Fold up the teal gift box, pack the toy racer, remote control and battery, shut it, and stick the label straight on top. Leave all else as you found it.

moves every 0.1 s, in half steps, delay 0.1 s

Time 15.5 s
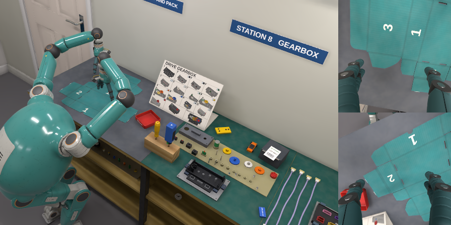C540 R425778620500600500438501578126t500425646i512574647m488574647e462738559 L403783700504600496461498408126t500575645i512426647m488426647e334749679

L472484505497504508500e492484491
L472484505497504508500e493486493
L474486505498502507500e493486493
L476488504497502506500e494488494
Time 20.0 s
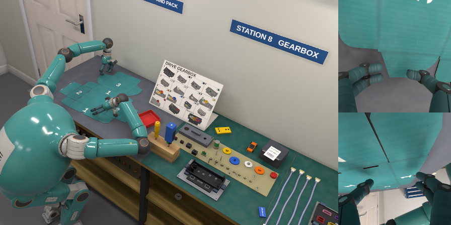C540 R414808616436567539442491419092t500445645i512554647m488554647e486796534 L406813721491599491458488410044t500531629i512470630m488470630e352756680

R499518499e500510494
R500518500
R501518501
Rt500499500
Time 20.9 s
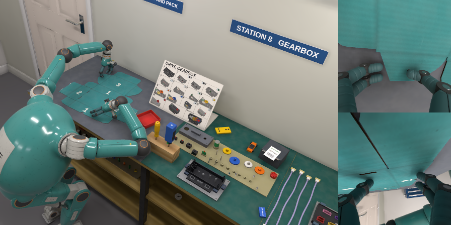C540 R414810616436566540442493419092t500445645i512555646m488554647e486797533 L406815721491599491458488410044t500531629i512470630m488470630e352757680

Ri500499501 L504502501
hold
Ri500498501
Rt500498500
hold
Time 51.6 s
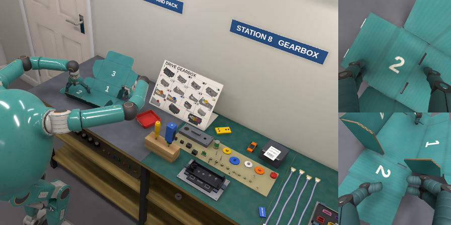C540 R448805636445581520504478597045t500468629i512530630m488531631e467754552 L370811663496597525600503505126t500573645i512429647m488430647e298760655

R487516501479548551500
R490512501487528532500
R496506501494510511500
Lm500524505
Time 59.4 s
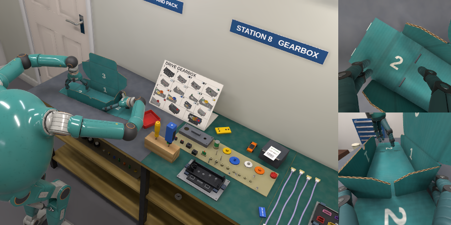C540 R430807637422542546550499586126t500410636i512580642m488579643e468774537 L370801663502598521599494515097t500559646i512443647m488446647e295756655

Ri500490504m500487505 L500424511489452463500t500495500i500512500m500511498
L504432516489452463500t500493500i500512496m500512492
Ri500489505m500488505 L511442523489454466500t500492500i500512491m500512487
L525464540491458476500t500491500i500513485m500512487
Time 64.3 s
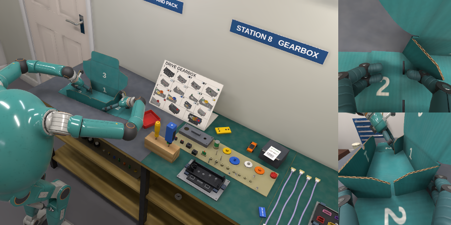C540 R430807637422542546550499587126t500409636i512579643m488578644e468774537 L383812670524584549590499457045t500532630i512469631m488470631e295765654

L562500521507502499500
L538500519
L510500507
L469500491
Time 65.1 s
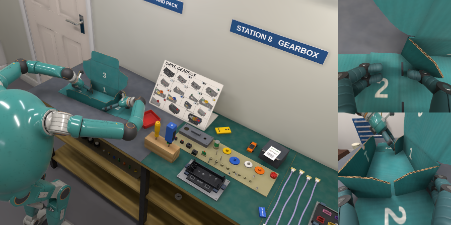C540 R430807637422542546550499587126t500410636i512579643m488579644e468774537 L378812671525583550590499457045t500532630i512469631m488470631e292766655

L420500547480496505500
L436498531479518510500
L452494510479546515500
L460492496478562518500
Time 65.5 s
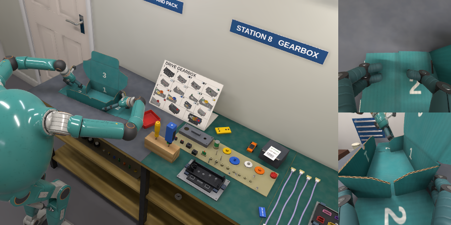C540 R430807637422542546550499587126t500410636i512579643m488579644e468774537 L362812678522591536587498450045t500532630i512469631m488470631e276762655

Ri500482506m500491503 L465492489480566519500
L466492485480570519500
L466492485478570518500
L466492480480564517500
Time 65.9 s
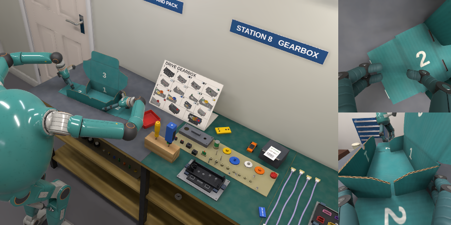C540 R430807637422542546550499587126t500410636i512579643m488579644e468774537 L355810675521597510553498415045t500532630i512469631m488470631e270758655

L465492467481556515500
L462494434490534510500
L463494410
L502498418499502501500
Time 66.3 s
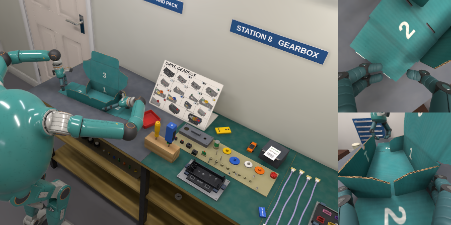C540 R430807637422542546550499587126t500410636i512579643m488579644e468774537 L346808661513599495524492403045t500532630i512469631m488469631e264755654

L548500446499498501500
L568504481499490504500
L563506511500478506500
L545510529498466507500
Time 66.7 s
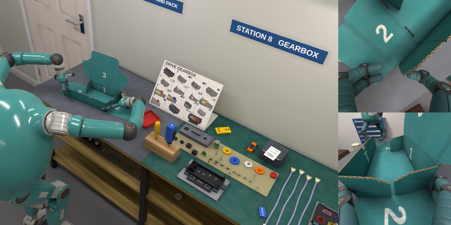C540 R430807637422542546550499587126t500410636i512579643m488579644e468774537 L355809655511599495529492405045t500532630i512469631m488469631e273757655

L526512536497458508500
L509512530497454511500
L504512518496454513500
L505510511496454513500e523496500
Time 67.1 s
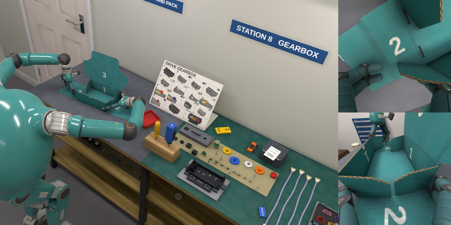C540 R430807638422542546550499586126t500410636i512579643m488579644e468774537 L360811661505600495557493418045t500532630i512469631m488469631e282758656

L510510510496454513500e528494501
L515508507497454514500
L525508503497454514500
L548506490494466511500
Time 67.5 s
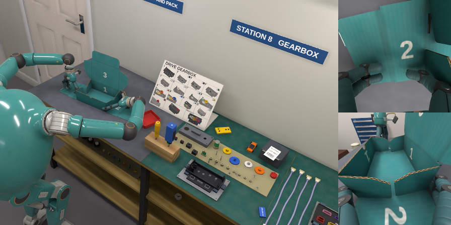C540 R431807638422542547551499586126t500410636i512580642m488579643e468774537 L361813662498600493581497441043t500530630i512469631m488469631e288757656

L571504476490478510500t500503499
L569504462491488511500
L553502451494492506500
L536502440497494503500t500501500
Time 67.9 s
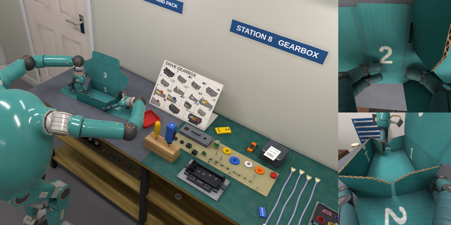C540 R431807638422542546551499586126t500411636i512580642m488580643e468774537 L375814655493599486589500454045t500532629i512469631m488469631e305758653

L524500438497496503500
L512500455
L503500483
L490498524t500501501
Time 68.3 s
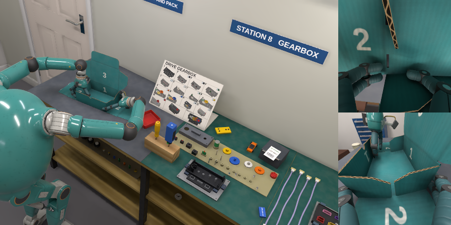C540 R430807637422542546550499587126t500410636i512580642m488579643e468774537 L378814646492598485590501456045t500532629i512469631m488469631e308759652

L479498556
L466498569501502499500
L456500561503504497500
L440500544504506496500t500499500
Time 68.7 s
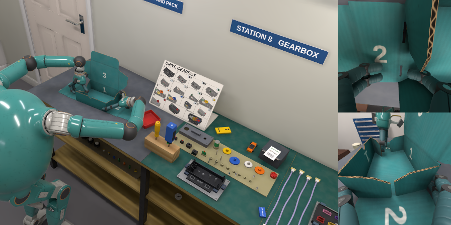C540 R430807637421542545550499587126t500410636i512580642m488579643e468774537 L372813658492599485589500455046t500533630i512469631m488469631e303758654

L423502530507508496500
L417496530507514493500
L422488537504520487500
L428476550502528482500
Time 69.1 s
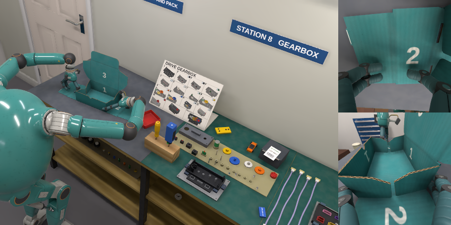C540 R430807637421542545550499587126t500410636i512580642m488579643e468774537 L355812666498599490584497446045t500532630i512469631m488469631e284757656

L440470553500532480500
L465476536500522486500
L488492514500510494500
hold
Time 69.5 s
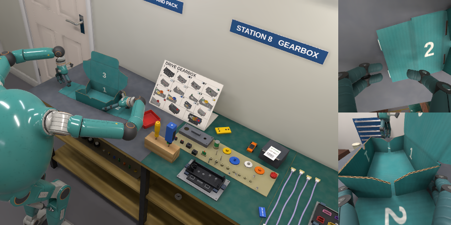C540 R430807637422542546550499587126t500410636i512580642m488579643e468774537 L347808673506599490574489433045t500532630i512469631m488469631e273755655

hold
L499524499500498500500
L499544496
L499542496500498500500
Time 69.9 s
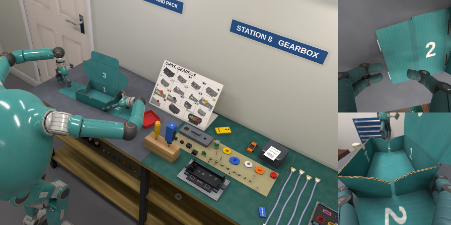C540 R430807637422542546550499587126t500410636i512580642m488579643e468774537 L347811673506599490574489434045t500532630i512469631m488469631e273756655

L500526500
hold
L500504500
hold
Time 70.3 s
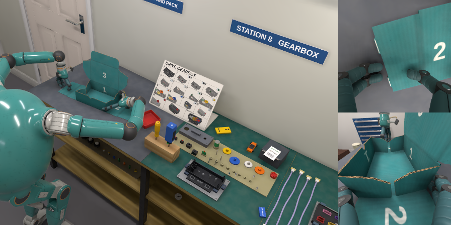C540 R430807637422542546550499587126t500410636i512580642m488579643e468774537 L347816672506599490574489434045t500532630i512470630m488469631e272759655

hold
L501500499
L506498497
L511498495
L514498495
L510500496i500501500
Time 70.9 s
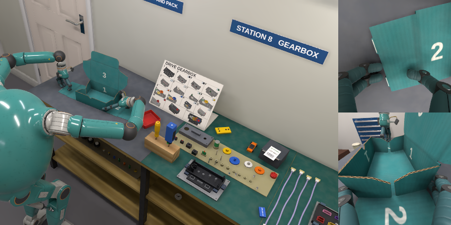C540 R430807637422542546550499587126t500410636i512580642m488579643e468774537 L348815672506599490575489434046t500532630i512468631m488469631e274759655

hold
Li500505499
Li500506499
L504500499500500497500i500507499
L504494499503502486500i500507498
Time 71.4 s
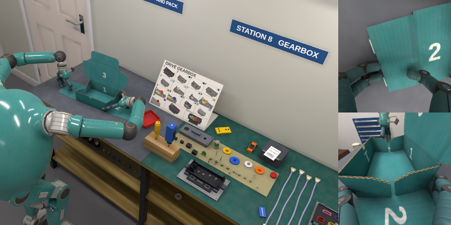C540 R430807637422542546550499587126t500410636i512580642m488579643e468774537 L349815671506599490575489435047t500532630i512466631m488469631e274759655

L503490497510502473500i500508498
L501488496525502465500i500509497
L500490494537504464500i500510497
L502494493547502466500i500511497
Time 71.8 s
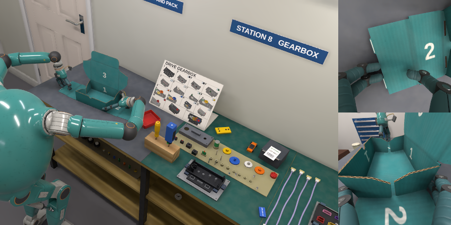C540 R430807637422542546550499587126t500410636i512580642m488579643e468774537 L349813671525597503572484432047t500532630i512466631m488469631e260759652

L504498493550494468500
L513494496529470467500i500510498
L517488500502448462500
L515484507485436464500i500510498e497516497
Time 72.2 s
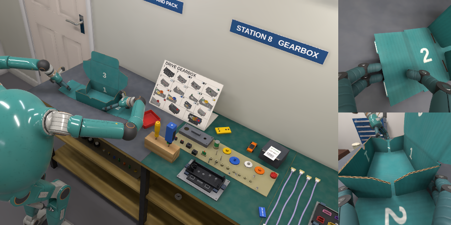C540 R430807637422542546550499587126t500410636i512580642m488579643e468774537 L350812672543584533578484440045t500532630i512468631m488469631e250762648

L511482512479436470500i500510497
L514474514482450487500
L518468513487468504500i500506498
L530452508494480514500i500504499
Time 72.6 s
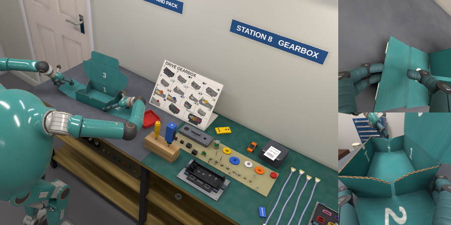C540 R430807637422542546550499587126t500410636i512580642m488579643e468774537 L352808674542582540591466475043t500532630i512473629m488469631e253763649

L538440499500488520500i500503500
L547436491504502524500i500502500
L551442484505514526500i500501501m500501500
L558450477507520524500i500500501
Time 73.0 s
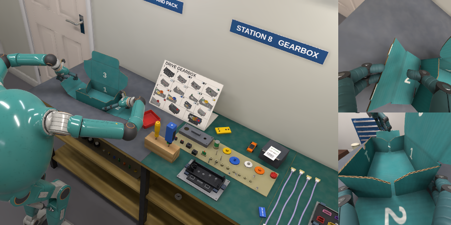C540 R430807638422542547551499586126t500411636i512580642m488579643e468774537 L359795674526587542596481482043t500532630i512474629m488468631e273757655

L563458473505520520500i500499501
L564464469505520514500i500499501m500502499
L563468467505520511500i500498501m500503499
L566470464504520510500
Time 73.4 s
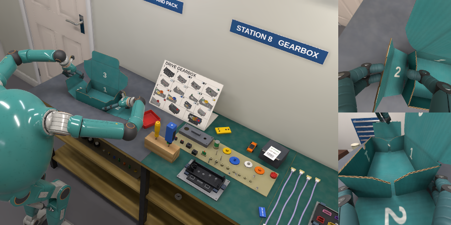C540 R430807638422542547551499586126t500411636i512580642m488579643e468774537 L370788669520588542595493469044t500532630i512473630m488468631e287752656

L554478470505520509500i500498501
L503500497i500498501
L444522526504504499500
L414530544504500496500i500499500
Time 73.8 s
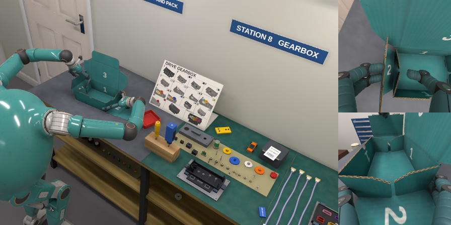C540 R430807638422542547551499586126t500411636i512580642m488579643e468774537 L379784664520588543590500457044t500532630i512471631m488470630e296749655

L409526549506500494500
L410514559506500489500m500499500
L408504566505500485500
L407506568502498482500e373492467
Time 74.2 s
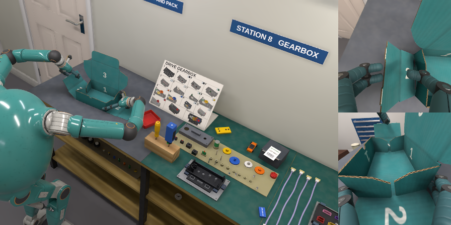C540 R430807638422542546551499586126t500411636i512580642m488579643e468774537 L360789675525585546590497457044t500532630i512470631m488471630e273752655

L410518559498498477500
L420538547493500473500
L437558533489500472500
L473574515490500479500
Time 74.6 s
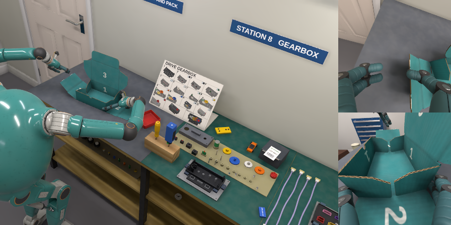C540 R430807638422542546551499586126t500411636i512580642m488579643e468774537 L340794688540580544588479458045t500532630i512470631m488470630e242752644

L506576500495500486500
L514552495496500493500
hold
hold
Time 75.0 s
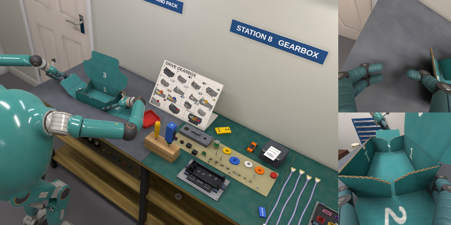C540 R430807638422542546551499586126t500411636i512580642m488579643e468774537 L340807688547578541586469459045t500532630i512470631m488470630e240757643

hold
L524498496492502483500
L548496490482502464500
L557494484480502456500
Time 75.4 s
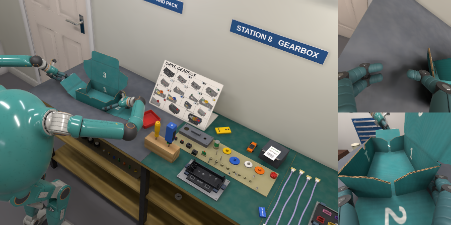C540 R430807638422542546551499586126t500411636i512580642m488579643e468774537 L343806688554575537583460460044t500532630i512470631m488470630e240758643

L560490481480502456500e501524499
L558484477480502456500
L558480474480500459500
L563482470481500460500
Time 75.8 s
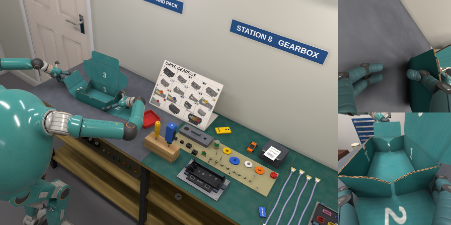C540 R430807638422542546551499586126t500411636i512580642m488579643e468774537 L356803683576559526565431468044t500532630i512470631m488470630e241763643

L567480469484500463500
L569484467484500466500
L573484469486500471500
L578486472492500483500
